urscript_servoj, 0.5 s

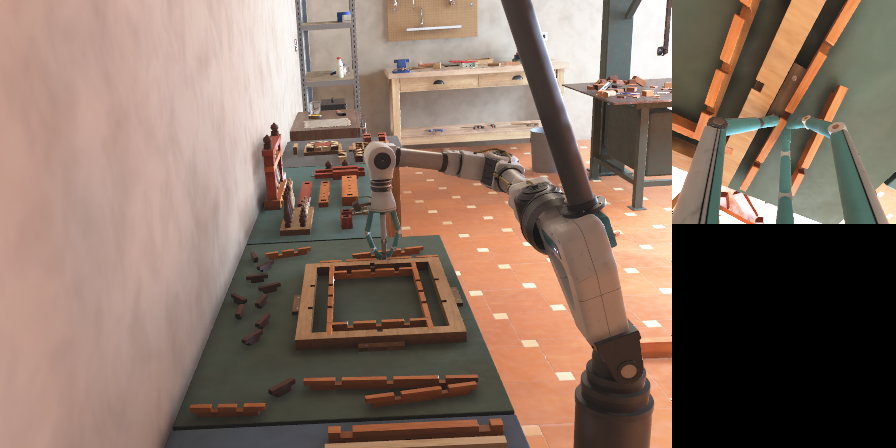R joints 94 92 -64 99 -87 101 -81, 477 -505 17, 0 1 -100, -2 -100 -1, 5, tips 0 -14 195, 3 5 197, -4 5 197. Torso joints 125. Base. Camera 549 1380 710, 3 -96 -29, -100 -1 -6
servoj([1.6454, 1.6067, -1.1107, 1.7365, -1.5210, 1.7644, -1.4156])
rq_move(247)
set_thumb([0.000, -0.014, 0.195])
set_index([0.003, 0.005, 0.197])
set_middle([-0.004, 0.005, 0.197])
set_torso([0.125])
set_base([0.000, 0.000, 0.0000])

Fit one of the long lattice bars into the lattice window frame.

servoj([1.6642, 1.5957, -1.0802, 1.7380, -1.5348, 1.8202, -1.4035])
rq_move(213)
set_thumb([0.000, 0.009, 0.187])
set_index([-0.024, -0.014, 0.180])
set_middle([0.024, -0.014, 0.180])
